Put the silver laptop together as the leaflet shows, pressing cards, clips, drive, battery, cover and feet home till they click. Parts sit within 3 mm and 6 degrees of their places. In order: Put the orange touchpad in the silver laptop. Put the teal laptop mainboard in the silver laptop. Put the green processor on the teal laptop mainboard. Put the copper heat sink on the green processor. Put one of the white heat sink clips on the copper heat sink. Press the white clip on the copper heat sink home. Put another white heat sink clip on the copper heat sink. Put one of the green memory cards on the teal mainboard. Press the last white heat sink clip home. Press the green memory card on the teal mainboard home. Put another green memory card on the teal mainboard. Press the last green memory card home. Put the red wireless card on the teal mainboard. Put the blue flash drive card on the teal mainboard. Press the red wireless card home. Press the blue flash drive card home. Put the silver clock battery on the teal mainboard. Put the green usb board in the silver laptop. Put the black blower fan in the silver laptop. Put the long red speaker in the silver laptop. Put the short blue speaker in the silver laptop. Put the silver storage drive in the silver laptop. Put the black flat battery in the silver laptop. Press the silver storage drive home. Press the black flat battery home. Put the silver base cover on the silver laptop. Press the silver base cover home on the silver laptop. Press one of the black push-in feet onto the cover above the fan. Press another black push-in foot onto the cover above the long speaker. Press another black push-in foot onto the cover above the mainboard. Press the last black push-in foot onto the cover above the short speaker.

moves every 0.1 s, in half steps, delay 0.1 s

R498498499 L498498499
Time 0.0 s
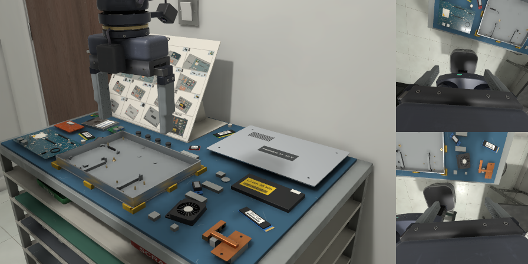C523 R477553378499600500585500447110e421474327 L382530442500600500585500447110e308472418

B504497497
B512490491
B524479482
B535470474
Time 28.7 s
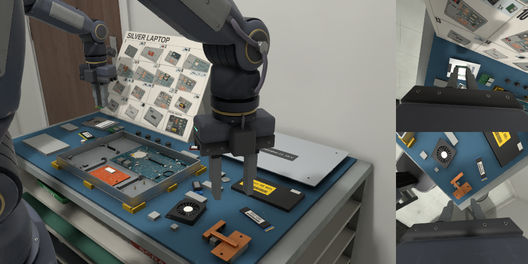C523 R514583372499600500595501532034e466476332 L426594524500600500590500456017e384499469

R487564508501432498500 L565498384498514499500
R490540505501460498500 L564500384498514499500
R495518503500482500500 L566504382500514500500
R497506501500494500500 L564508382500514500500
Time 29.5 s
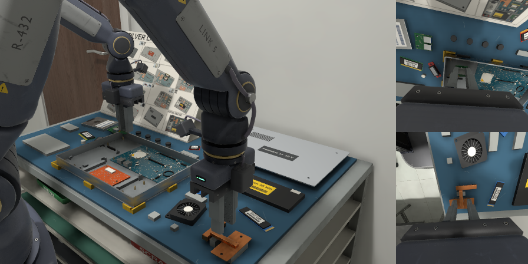C523 R511598374500600500566500575023e475480337 L454597476499600500579501439017e397491450

L543512421500510500500
L526506451
L509502478
hold
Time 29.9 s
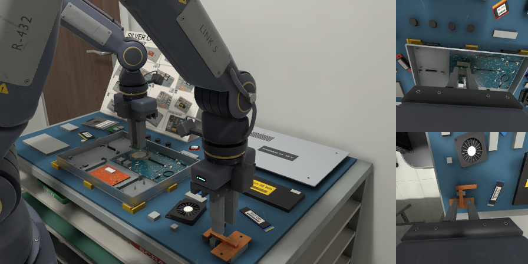C523 R511598374500600500566500575023e475480337 L464599459499600500575501434017e404492443

hold
L497498501
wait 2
R496498499
R494496498 L495498503
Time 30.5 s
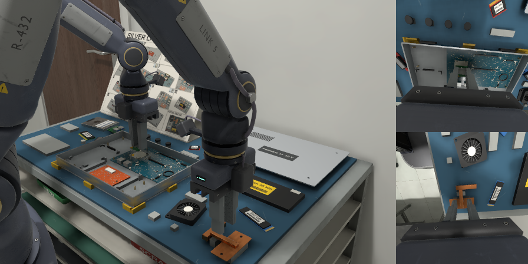C523 R511598374500600500566500575023e475480337 L464599458499600500575500434017e405492443

hold
hold
L498500499
hold
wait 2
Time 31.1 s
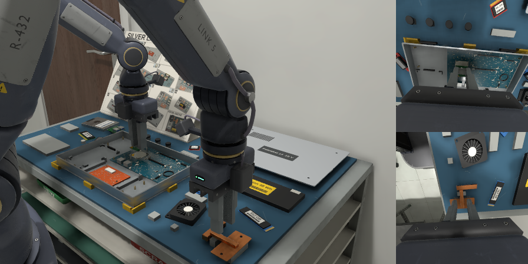C523 R511598374500600500566500575023e475480336 L464599459499600500575500434017e405492443

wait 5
R498506499 L497506501
R498514499 L499514502
R499520497 L499520502
R501520498501502498500 L498520499
R498520499 L496516499
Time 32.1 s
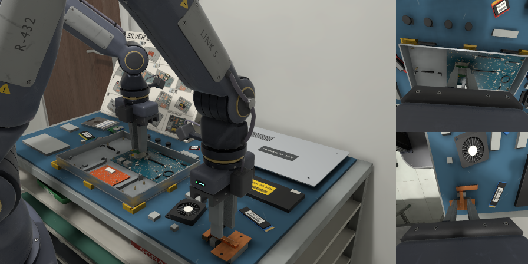C523 R511601374500600500566500575023e477481338 L464602459499600500575500434017e406493443

R498518499 L496510499
R498512499500500500500 L498504499
R498506499
hold
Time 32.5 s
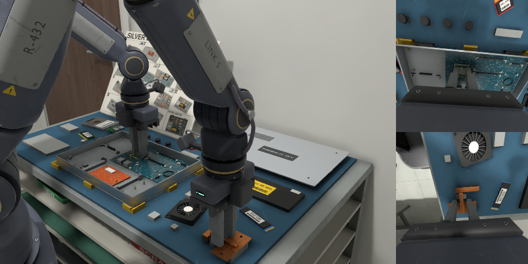C523 R511605374500600500567500574023e479483339 L464604459499600500575500434017e407494444

hold
hold
R498498499500500500485 L498498499500502500510
L498496499500502500506
hold
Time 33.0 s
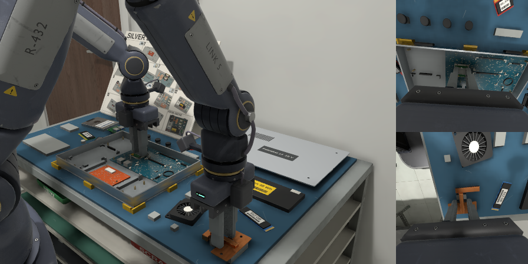C523 R511605374500600500567500574023e480483339 L464604459499600500575500433017e407494444

hold
hold
R497498501500500500497
hold
hold
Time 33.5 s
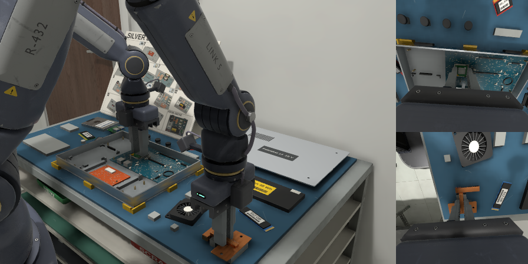C523 R511605374500600500567500574009e480483339 L464604459499600500575500433023e407494444

hold
hold
R496482499 L498480499
R496462501 L493462502
R491442510 L475448513
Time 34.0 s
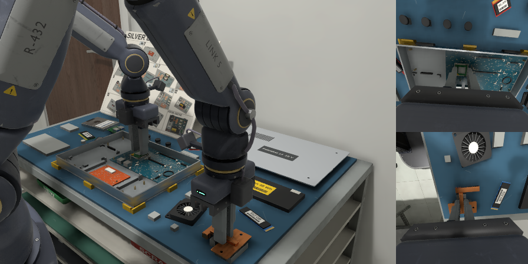C523 R511604374500600500567500574009e479483339 L464603459499600500575500433023e406494443

R482434526 L452448527
R463452558 L422466549
R448478586 L399488563500500500504
R434496609 L382500574
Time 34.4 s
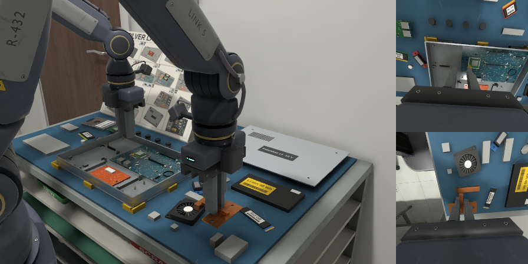C523 R506593382500600500567500574009e472479336 L453594466499600500575500433023e397487445

R431498613 L381504572
R431498615 L382512570500500500500
R430498616 L389520566
R431500615 L417520550
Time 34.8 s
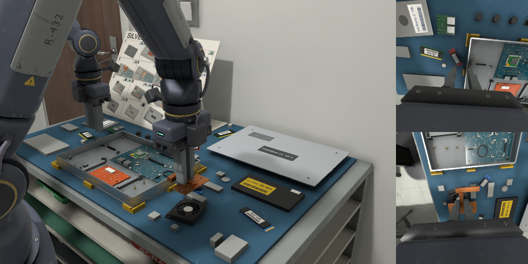C523 R493593406500600499567500574009e475480349 L429596481500600499575500433027e381483451

R429500614 L446514531
R431504613502498501500 L475506513
R431508615
R431512615
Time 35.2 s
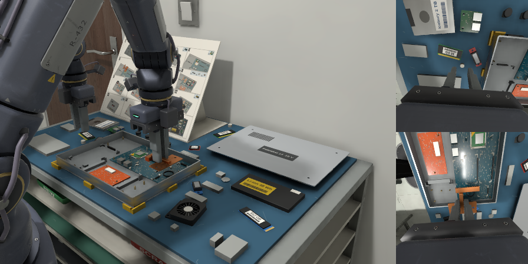C523 R479593430500600500566500575009e476484366 L419598487500600500575500433027e375484454

R431514615
R432514611
R439512600
R456510572
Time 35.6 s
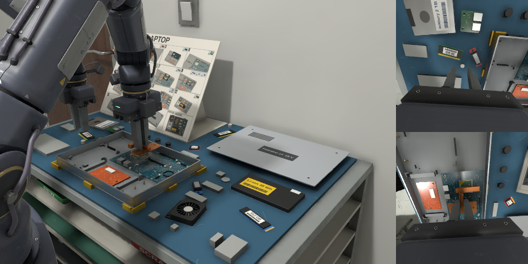C523 R465596454500600499566500575009e471492387 L419598487500600500575500433027e375484454

R474506544
R488502519
hold
hold
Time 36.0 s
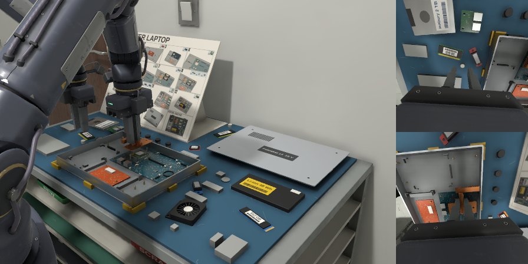C523 R460598462500600500566500575009e468497396 L419598487500600500575500433027e375484454

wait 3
R501498496 L501500496
hold
hold
R501498498
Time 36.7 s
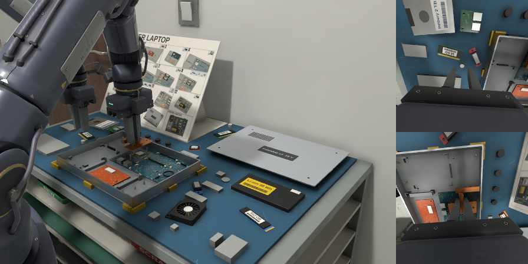C523 R460598462500600500566500575009e468497396 L419598487499600500575500433027e375484454

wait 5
R499506496 L499508497
R498512493 L499520496
R498518493500502500500 L499528496
R499518496 L499528497501500498500
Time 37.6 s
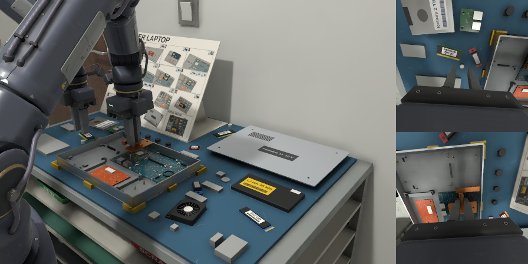C523 R460599461500600500566500575009e468497396 L419601487499600500575500433027e376484455

R499518496 L499528497
R499516496 L499526497
R499512497 L501518498
L501510498
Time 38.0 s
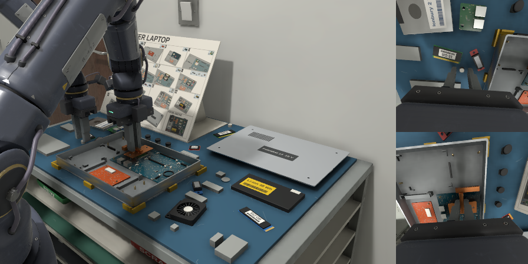C523 R460603461500600500567500574009e468499397 L419606487500600500575500433027e379487457

hold
R501500498
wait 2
R501500498500500500505 L499498497500500500482
R501498498
hold
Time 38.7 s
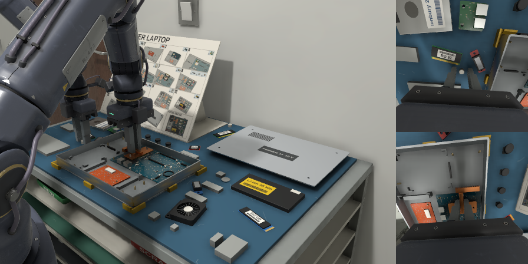C523 R460604461500600500567500574009e468499398 L419608487500600500575500433027e380488458

hold
hold
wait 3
R499480497
R501460498500502500500 L501496498
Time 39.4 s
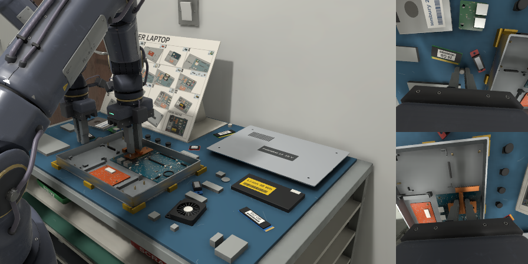C523 R460604461500600500567500574014e468499398 L419608487500600500575500433012e380488458

R508440500503512499500 L499484497
R521440500506528500500 L501466498
R541458504511556504500 L504444495500502500500
R561482506515580507504 L512432487500508500500
